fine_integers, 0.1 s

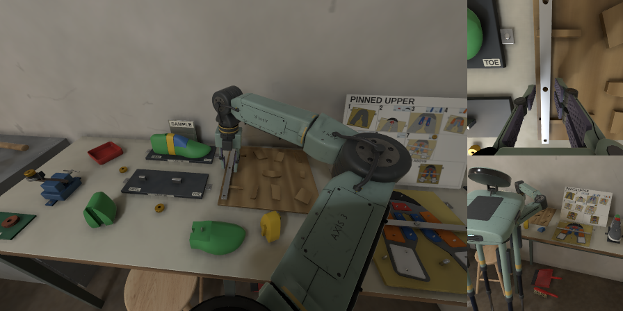R 739 -11 41, 1 0 -100, -16 -99 0, 34. Base. Camera 241 -4 489, 77 -3 -63, -4 -100 0
73895,-1050,4127,31286,-2551,87,3389,0,0,0

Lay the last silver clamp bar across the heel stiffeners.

73891,-1099,3517,31299,-2568,93,3388,-27,-19,-1
